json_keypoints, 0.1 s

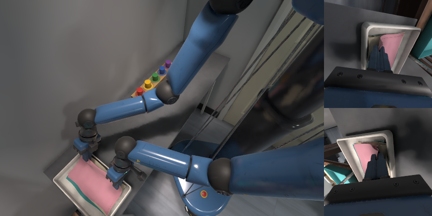R 647 -157 49, 40 27 -88, -73 -49 -48, 5. L 540 -1 44, 40 27 -88, 73 49 48, 2. Base. Camera 393 155 748, -18 -53 -83, -94 33 -1
{"right": {"points": [599.5, -189.2, 154.0, 656.0, -151.0, 54.5, 638.1, -163.0, 42.8]}, "left": {"points": [491.8, -33.3, 149.1, 548.1, 4.5, 49.4, 531.8, -6.4, 38.6]}, "base": [0.0, 0.0, 0.000]}

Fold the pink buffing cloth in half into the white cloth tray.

{"right": {"points": [599.4, -189.1, 153.9, 659.5, -148.5, 56.8, 634.6, -165.3, 40.4]}, "left": {"points": [492.4, -33.2, 150.0, 553.1, 7.5, 53.3, 528.1, -9.3, 36.6]}, "base": [-0.1, 0.0, 0.000]}
